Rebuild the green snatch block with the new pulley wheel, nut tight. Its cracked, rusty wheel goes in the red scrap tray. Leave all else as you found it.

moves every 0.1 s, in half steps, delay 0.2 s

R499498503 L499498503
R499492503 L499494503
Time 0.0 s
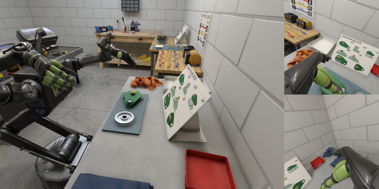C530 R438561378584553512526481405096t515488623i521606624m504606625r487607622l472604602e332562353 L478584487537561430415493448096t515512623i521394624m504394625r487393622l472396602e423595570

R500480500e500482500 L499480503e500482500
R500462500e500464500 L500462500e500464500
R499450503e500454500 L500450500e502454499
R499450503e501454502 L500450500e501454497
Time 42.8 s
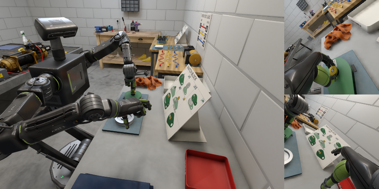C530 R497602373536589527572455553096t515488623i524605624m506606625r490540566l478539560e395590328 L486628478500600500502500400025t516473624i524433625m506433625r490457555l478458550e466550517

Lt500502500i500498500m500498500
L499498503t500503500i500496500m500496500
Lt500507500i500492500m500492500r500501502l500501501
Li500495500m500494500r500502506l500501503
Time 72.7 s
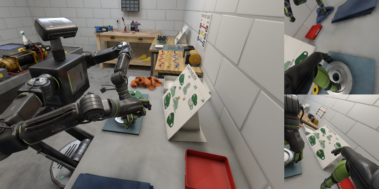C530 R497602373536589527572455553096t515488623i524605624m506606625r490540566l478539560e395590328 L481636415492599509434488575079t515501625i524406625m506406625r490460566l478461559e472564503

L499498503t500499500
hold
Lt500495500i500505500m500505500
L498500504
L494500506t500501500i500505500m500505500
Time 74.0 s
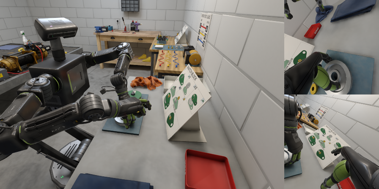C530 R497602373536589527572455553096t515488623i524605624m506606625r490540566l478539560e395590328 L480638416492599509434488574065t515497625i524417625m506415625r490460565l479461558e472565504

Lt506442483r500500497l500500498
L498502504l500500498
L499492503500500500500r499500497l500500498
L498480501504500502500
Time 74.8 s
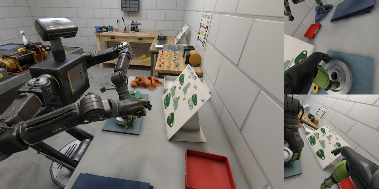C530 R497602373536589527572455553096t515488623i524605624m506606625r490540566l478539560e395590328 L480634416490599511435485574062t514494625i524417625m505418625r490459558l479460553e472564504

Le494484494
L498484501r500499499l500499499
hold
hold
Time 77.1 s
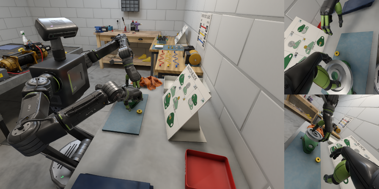C530 R490613414516595528547468582062t515508625i524585625m506586625r490541566l479539560e417592335 L485614464492599512434485574062t518495625i523417625m505419625r490457556l478458551e460558552

R481522606490470504500 L508492601e447530573
R480524604490472504500 L508492601502502499500e442532566
R482520592491474501500 L507492599t501444483e441532560
R486516572494478501500 L507492599503500498500e439534557
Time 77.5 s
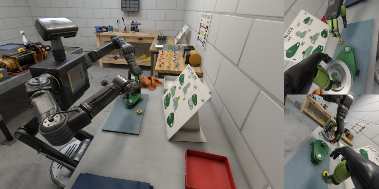C530 R486618437507597523528476593063t515507625i524586625m506586625r490541566l479539560e433592347 L488614487493599513434486574062t518495625i523417625m505418625r490457556l478458551e449565570

R491508546496486500500 L510490595e442532548
R493502519 L510492588e449528536
R496498500 L507492571e459524528
L502490553e469516519
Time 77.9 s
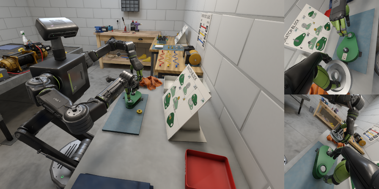C530 R484622453502598518513482598063t515507625i524586625m506586625r490541566l479539560e444592358 L490614509495599513434487574062t516495625i523417625m505418625r490457556l478458551e435573582

R498498497502500499500 L500492531
L499492510502500499500
hold
hold
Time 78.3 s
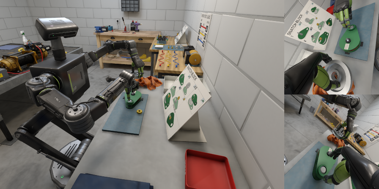C530 R483622454502598518512481597063t515507625i524586625m506586625r490541566l479539560e444592358 L491614522495599514434486574062t515495625i523417625m505418625r490457556l478458551e428577587

hold
Lt502444483i498530494
R498498497 L498490497
R497498495 L497490495
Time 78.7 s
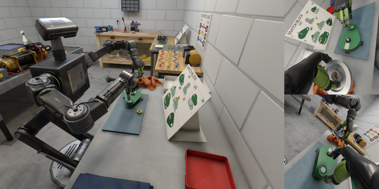C530 R483622454502598519512481597063t515507625i524586625m506586625r490541566l479539560e444592358 L491614522495599514434486574062t515495625i523417625m505418625r490457556l478458551e428577587

hold
hold
hold
R495522496500502500500
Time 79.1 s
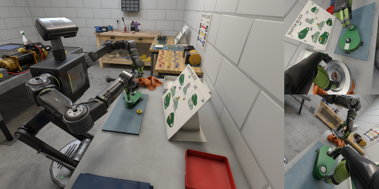C530 R483622453502598519512481597063t515507625i524586625m506586625r490541566l479539560e444593358 L491614521495599514434486574062t513494625i524417625m506418625r490457556l478458551e428577587

R494546494500504500500
R494552494500506500500
R497542495
R495532496
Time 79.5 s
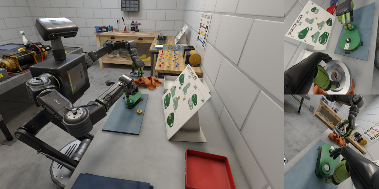C530 R483629453503598518514481597063t515507625i524586625m506586625r490541566l479539560e443595357 L491614521495599514434486574062t513494625i524417625m506418625r490457556l478458551e428577587

R496524498502502499500t500504500i500495500m500495500
R498514497504502500500 Lt506444483
R499508494504500500500t500504500
R499508494t500504500i500495500m500495501
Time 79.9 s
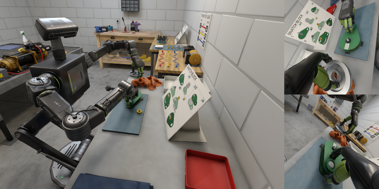C530 R482635453503598519516481597062t515508625i524585625m506585625r490541566l479539560e441599356 L491614521495599514434486574062t513494625i524417625m506417625r490457556l478458551e428577587

Rt500504500m500495500
Rt500504500i500495500m500495500
Rt500499500i500501500
hold
Ri499500500m500499500
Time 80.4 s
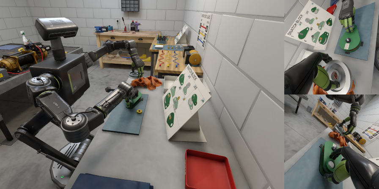C530 R482635453504597522516477596056t515512625i524583625m506584625r490541566l479539560e440601355 L491614521495599514434486574062t514494625i524417625m506418625r490457556l478458551e428577587

Rt501521497i499489499m500490498r500500498l500500499
Rt503541488i498479497m499480495r500500497l500500497
Rt506553477i498470493m499473492
Rt505550478i498473494r500500497l500500497
R498508501t505551476i498471493m500473491r500500497
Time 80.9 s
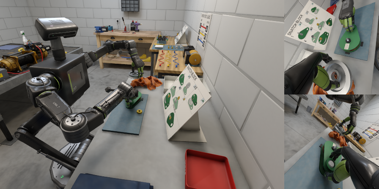C530 R482635452504597522516477596044t516519624i523579625m506578624r490541564l479540558e440601355 L491614521495599514434486574062t514494625i524417625m506418625r490457556l478458551e428577587

Rl501501498
Rr500500497l501501498
Rt505552475l500501498
Ri496474493r499500497l500500498 Lt506444483i497531493
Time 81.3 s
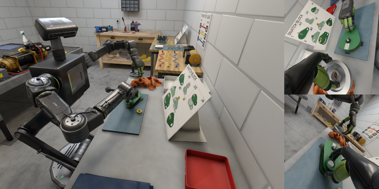C530 R483635452503597522516477596043t516519624i525577625m507577624r491540561l479540555e440601355 L491614521495599514434486574062t514494625i524417625m506418625r490457556l478458551e428577587

R497504499t504549477i497476494m498476491l500500498
R497496499t504547479i497477494m499477492r500501498
R497488499499500498500t503545481i498478495m499478493l500501498
R497480499t503544482
R497472499t503543483r499501499
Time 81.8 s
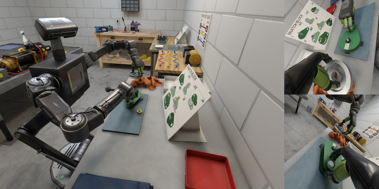C530 R482635452503598522516478596043t516519624i524577625m506577624r490541558l479541552e440600355 L491614521495599514434486574062t515494625i524417625m506418625r490457556l478458551e428577587

R497464499i497478495
R497466499t503542484m500478492r500501499
R497478499t503541484i497479495r500501499
R496486498
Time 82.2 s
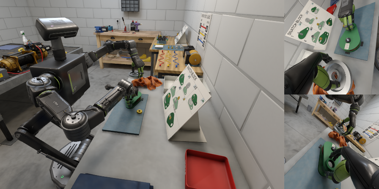C530 R482631452503598520516479597043t516519624i524577625m505578625r490542556l478542551e441598355 L491614521495599514434486574062t515494625i524417625m506418625r490457556l478458551e428577587

R496488498506500499500
hold
hold
R497478499504498500500e504488502
